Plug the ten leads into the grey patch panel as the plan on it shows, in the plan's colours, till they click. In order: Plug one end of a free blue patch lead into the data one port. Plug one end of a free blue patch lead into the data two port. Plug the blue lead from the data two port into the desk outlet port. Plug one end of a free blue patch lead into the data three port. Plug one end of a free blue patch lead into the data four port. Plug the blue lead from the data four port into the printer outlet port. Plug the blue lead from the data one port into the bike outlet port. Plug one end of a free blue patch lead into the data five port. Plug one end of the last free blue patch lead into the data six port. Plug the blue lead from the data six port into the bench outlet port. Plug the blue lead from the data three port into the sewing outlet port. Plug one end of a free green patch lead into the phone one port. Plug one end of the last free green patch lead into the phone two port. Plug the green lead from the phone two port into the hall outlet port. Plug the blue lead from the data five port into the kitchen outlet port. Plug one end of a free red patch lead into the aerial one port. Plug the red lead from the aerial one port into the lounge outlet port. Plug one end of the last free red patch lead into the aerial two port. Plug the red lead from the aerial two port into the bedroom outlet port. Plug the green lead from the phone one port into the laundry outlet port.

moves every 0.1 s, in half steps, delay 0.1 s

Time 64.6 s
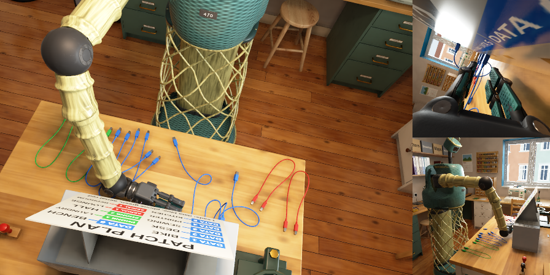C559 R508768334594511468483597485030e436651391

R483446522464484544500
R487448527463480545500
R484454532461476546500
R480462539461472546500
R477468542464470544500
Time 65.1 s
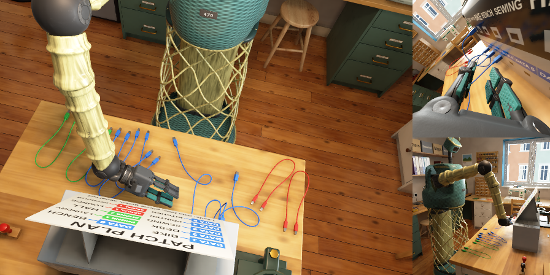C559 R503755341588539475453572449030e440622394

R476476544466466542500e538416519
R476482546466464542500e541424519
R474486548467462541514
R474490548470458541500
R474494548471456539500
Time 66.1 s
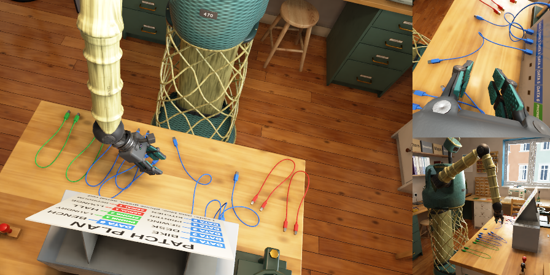C559 R488750367554584495490500400044e464587402

R471522551487446532500
R471528551488444531500
R471532551491444528500
R471538548496446527500
R477544539500452523500e554530486
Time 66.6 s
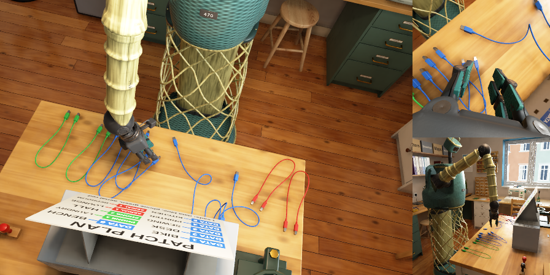C559 R480757380529595506541493409044e478585403

R484546527501460518500e540536483
R491540514501472513500e519532485
R497532506499486507500e499524487
R500520503e489516491
R501508501e493506496
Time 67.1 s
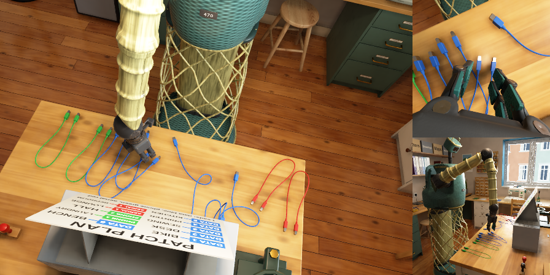C559 R477768385515598512564499423044e485593399

Re499502499
hold
hold
R499510501500488500490
R496522501500478500500
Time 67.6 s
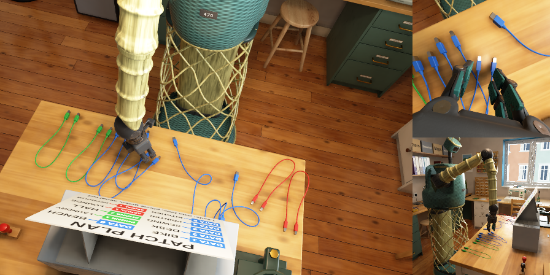C559 R477769385514598512566499425042e484594398

R496528501500474500500
R496526501500476500500e497526489
R497530503500486500500e493528487
R499536501e489532486
R500532500e489528489
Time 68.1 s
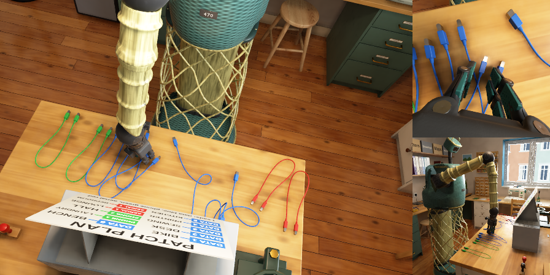C559 R476776386513598514577500437034e483600395

R501522499e493520493
Re497506497
R501506501
hold
hold
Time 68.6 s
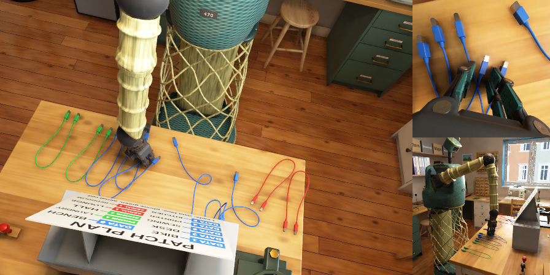C559 R476779386512598514577500436034e482604394

R501506501501500499490
R501506501501500499490
R501506501501500499490
R501506501501500499490
R501506501500500500490
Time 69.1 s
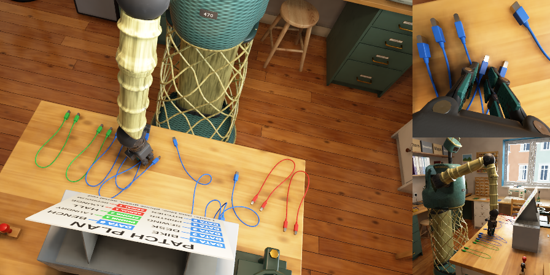C559 R476779386512598514577500436020e483604394

R501506501500500500492
R501506501501500499493
R501504501501500499494
R501506501501500499494e480504497
R501506501501500499494e463502497
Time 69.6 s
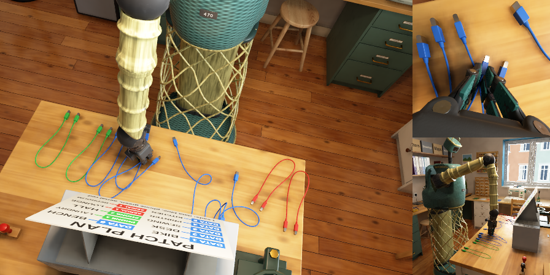C559 R476780386512598514577500437011e482604394

Re456502498
Re452502500
Re455502500
Re459506498
Re460504500
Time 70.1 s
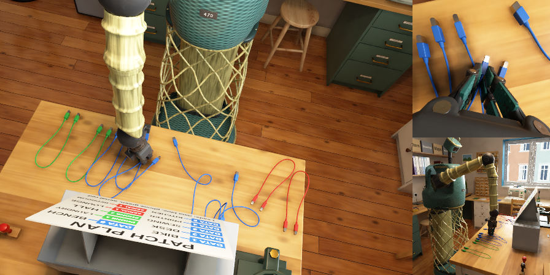C559 R476780386512598514577500437011e473604394

Re460506500
R501502501e467502501
R501490501
R501472501501504501500
R506452503507514507500
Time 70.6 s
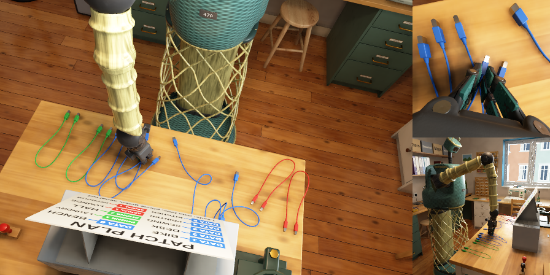C559 R476777386512598515577500436011e467601395

R510442504513528513500
R516442504518542519500
R517448506525550520500e630476521
R520452506530554519500e610490518
R523456506530554516500e566496513
